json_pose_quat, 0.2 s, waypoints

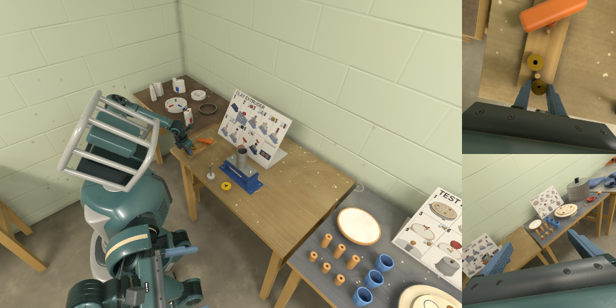R 177 -377 451, 96 -2 -29, -8 -98 -20, 110. L 320 464 28, 22 9 -97, 39 -92 0, 30. Base. Camera 165 -586 1022, 27 67 -70, 94 -35 2
{"right": {"position": [0.177, -0.377, 0.451], "rotation": [0.056, -0.798, 0.092, -0.593], "gripper": 0.110}, "left": {"position": [0.320, 0.464, 0.028], "rotation": [0.024, -0.972, -0.199, -0.118], "gripper": 0.030}, "base": [0.000, 0.000, 0.000]}

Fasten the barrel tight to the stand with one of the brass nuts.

{"right": {"position": [0.178, -0.378, 0.452]}, "left": {"rotation": [0.024, -0.973, -0.199, -0.118], "gripper": 0.021}}
